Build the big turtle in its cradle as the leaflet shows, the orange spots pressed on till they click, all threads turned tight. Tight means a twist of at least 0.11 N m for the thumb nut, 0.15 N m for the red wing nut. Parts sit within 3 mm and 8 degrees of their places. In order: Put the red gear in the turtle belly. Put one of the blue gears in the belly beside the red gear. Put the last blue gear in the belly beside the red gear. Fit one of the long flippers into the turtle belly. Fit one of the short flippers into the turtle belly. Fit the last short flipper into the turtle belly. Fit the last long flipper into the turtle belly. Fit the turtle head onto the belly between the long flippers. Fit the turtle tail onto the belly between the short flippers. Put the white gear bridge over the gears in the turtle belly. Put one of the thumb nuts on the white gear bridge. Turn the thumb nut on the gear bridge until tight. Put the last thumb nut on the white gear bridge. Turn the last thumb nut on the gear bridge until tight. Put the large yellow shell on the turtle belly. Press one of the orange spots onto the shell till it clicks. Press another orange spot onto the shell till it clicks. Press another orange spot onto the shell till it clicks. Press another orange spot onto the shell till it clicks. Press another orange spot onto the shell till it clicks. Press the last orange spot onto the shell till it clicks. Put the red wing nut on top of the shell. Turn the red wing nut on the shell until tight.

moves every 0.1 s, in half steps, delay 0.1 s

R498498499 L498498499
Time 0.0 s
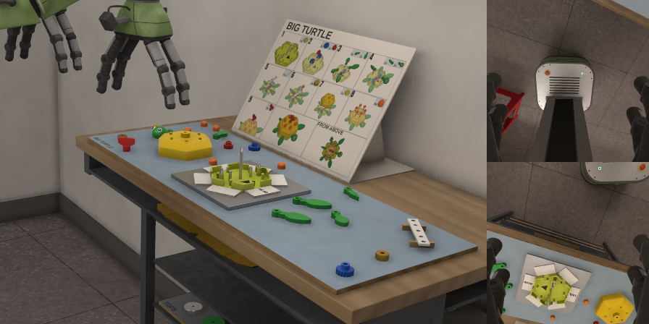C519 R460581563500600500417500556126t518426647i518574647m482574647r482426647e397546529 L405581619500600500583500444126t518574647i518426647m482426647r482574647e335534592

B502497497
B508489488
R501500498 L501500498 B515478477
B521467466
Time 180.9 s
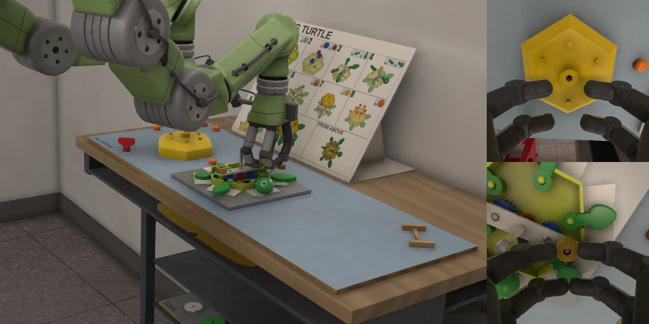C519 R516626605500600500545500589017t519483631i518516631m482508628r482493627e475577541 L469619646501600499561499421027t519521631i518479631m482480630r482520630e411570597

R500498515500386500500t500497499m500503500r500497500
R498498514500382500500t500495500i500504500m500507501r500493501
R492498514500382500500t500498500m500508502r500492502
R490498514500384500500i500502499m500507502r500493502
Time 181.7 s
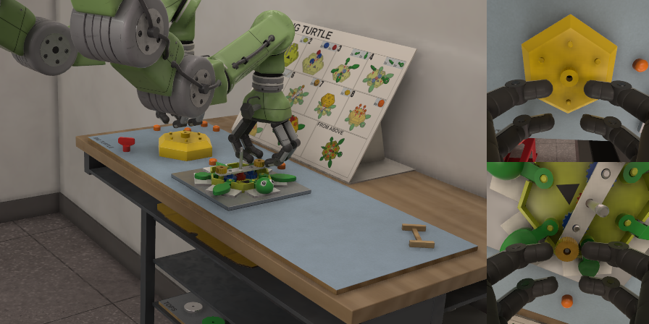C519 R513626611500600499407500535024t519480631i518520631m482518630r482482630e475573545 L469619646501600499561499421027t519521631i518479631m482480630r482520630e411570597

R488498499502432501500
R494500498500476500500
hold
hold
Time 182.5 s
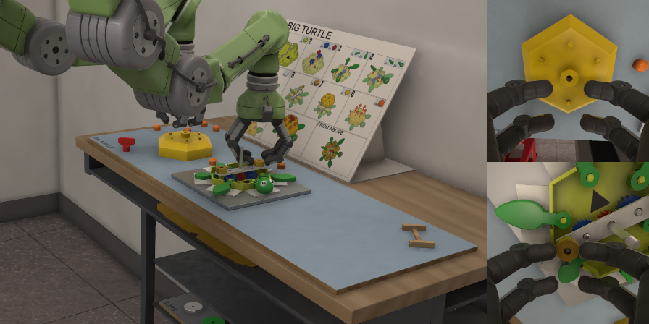C519 R511626611500600500401500484017t519484631i518517631m482515630r482484630e474572544 L469619646501600499561499421027t519521631i518479631m482480630r482520630e411570597

R499498498500502500500t500498499i500500499m500495500r500505500
Ri500500499r500505500
R501500498500502500500t500504498i500494497m500496498r500504498
R501500498500510500500t500511495i500484492m500488492r500512492
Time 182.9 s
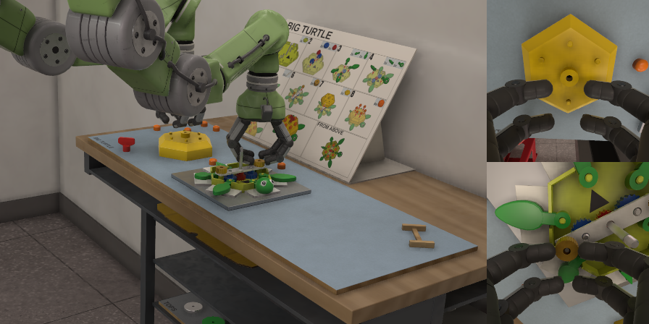C519 R511626611500600500401500485019t519482630i518517630m482511630r482489630e474572544 L469619646501600499561499421027t519521631i518479631m482480630r482520630e411570597

R507498498501542498500t500516491i500476485m500480485r500519486
R511498497501578498500t500516489i500475483m500482486r500518486
R514498494502594501500t500518489i500474483m500483489r500517489
R513498491502596501500i500474484r500516490
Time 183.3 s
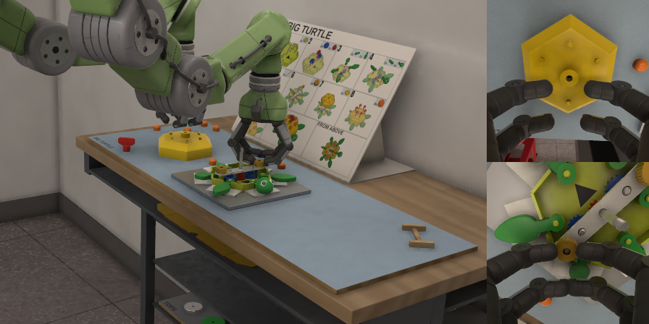C519 R513626611501600500403501525014t519485630i518515630m482506626r482494626e474573545 L469619646501600499561499421027t519521631i518479631m482480630r482520630e411570597

R511498491500598500500t500517490i500475485m500484490
R510498488500598500500t499516490i500476485m500485490r500514491
R506500485500596500500t499515491i500478486m500487491r500513492
R504500487500590500500t500514492i500480488m500489493r500511494
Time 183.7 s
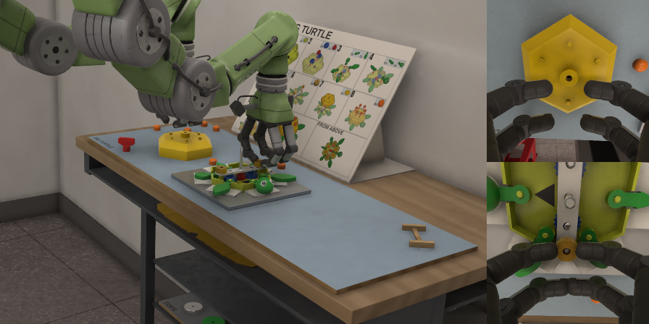C519 R516626609500600500445500584014t518485631i518515631m482505627r482494627e476574544 L469619646501600499561499421027t519521631i518479631m482480630r482520630e411570597

R503500490500558500500t501513492r500510494
Rt501513492i500481489m500490494
Rt500512493i500482490m500491495r500509495
Ri500483490r500508495
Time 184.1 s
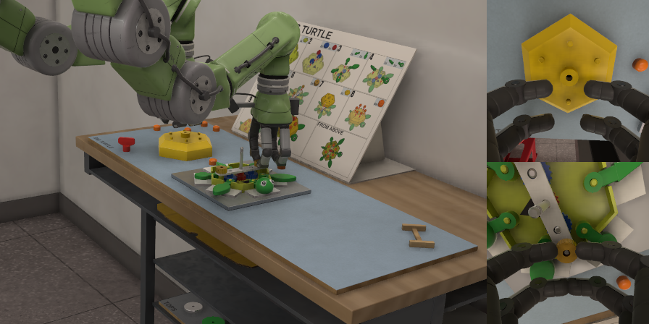C519 R516626608500600500477500597014t519484631i518515631m482505627r482494627e476575543 L469619646501600499561499421027t519521631i518479631m482480630r482520630e411570597

R501500498500502500500i500483491m500492495r500508496
R501500498500512500500t500511493i500484491r500507496
R501500496500520500500m500493495
R501500496500516500500
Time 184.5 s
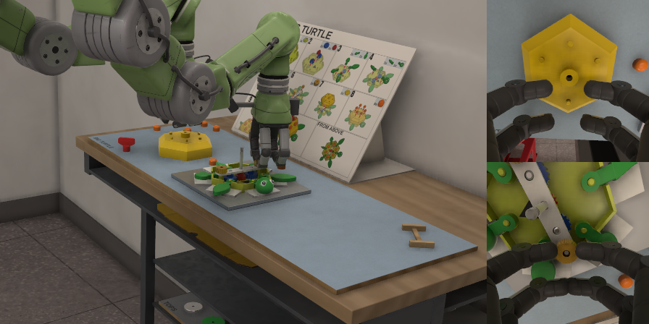C519 R516626608500600500482500598014t519484631i518514631m482505627r482494627e476575543 L469619646501600499561499421027t519521631i518479631m482480630r482520630e411570597

Rt499511494
hold
hold
R502498499t500506497i500492496m500496498r500504498e501510502 L501510498e502514501
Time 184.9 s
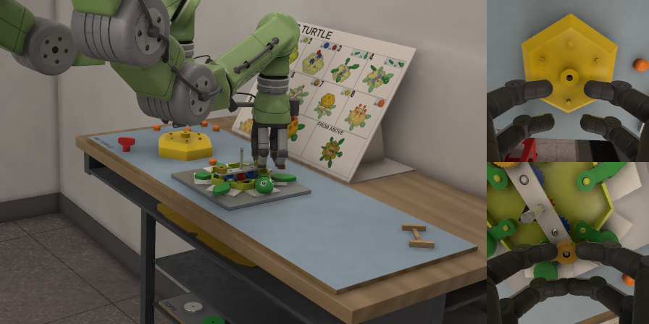C519 R516626607500600500487500599014t518484631i518514631m482506627r482494627e476575543 L469619646501600499561499421027t519521631i518479631m482480630r482520630e411570598

Rt501500500i500499500m500499500r500501500 L501522496
R502496499t501499500i500501500m500501500r500499500 L499526496
R502492499t500498500i500501500m500501500r500498500 L499524498502498501500
R501482496t500498499i500502499m500502499r500498499 L499522498
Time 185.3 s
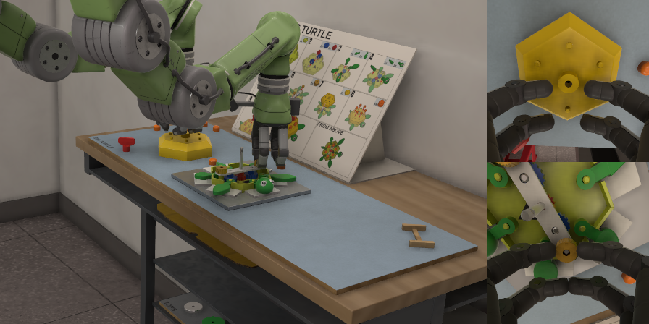C519 R516626607500600500487500599017t519483632i518516631m482507628r482493628e476577543 L469623646500600499561499421027t519521631i518479631m482480630r482520630e411573597

R504468487500502500500t500498499i500502499m500503499r500497499 L499514498500500500500
R519460455500512500500t500493500i500508500m500512502r500488502
R536458425500520500500t500489501i500513500m500518503r500482503
R544464409500524500500t500491501i500510500m500517503r500484503 Lr500501500
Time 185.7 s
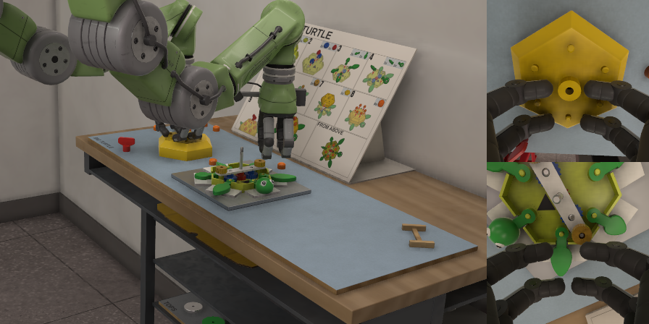C519 R519619601500600501493500600026t519478631i518520631m482513628r482486628e476576541 L469626646500600500561500421026t519521631i518479631m482480630r482520630e410575597

R546470403498526499500i500505500r500489502
R548472403498526501500t500499500
R548472403498526501500
R546472403498526499500t500501499m500501500
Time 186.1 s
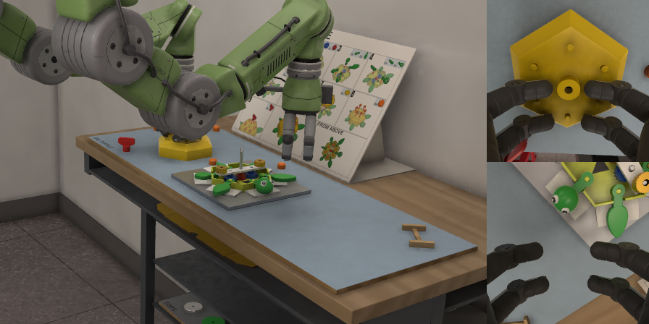C519 R529612581500600501512499599041t519471632i518528631m482527631r482473631e478577530 L469626646500600500561500421027t519521631i518479631m482480630r482521630e410575597

R546474403498526499500m500501500
R547474401498526499500
R543474406498524499500
R533480428498518501500
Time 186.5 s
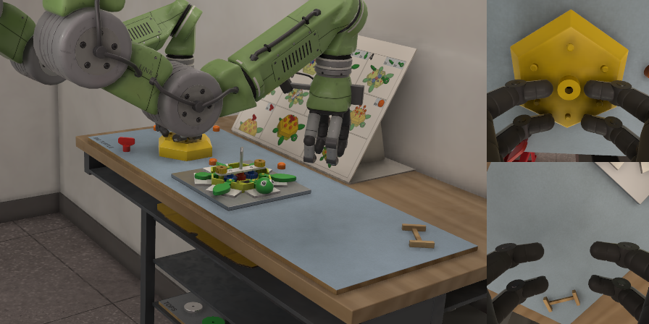C519 R540605557501600501533499594040t519472631i518528631m482528631r482472631e479572520 L469626646500600500561500421026t519521631i518479631m482480630r482521630e410575597

R521488454498512501500
R510494478
Re488460490
Re488464492
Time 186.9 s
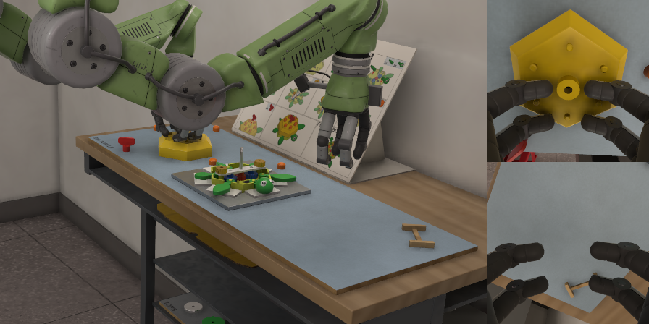C519 R544604551500600500538500593040t519472631i518528631m482528631r482472631e480569518 L469626646500600500561500421026t519521631i518479631m482480630r482521630e410575597

hold
hold
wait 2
R498498499 L501500498
hold
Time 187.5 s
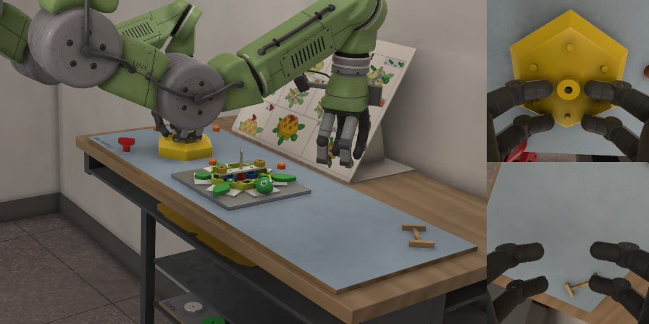C519 R543604551500600500538500593040t519472631i518528631m482528631r482472631e480569518 L469626646500600500561500421026t519521631i518479631m482480630r482521630e411575597

L499498498
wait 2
Lt500494500i500506500m500505500r500495500
Lt500490500i500510500m500509500r500490500
Lt500498499i500504499m500503499r500496499
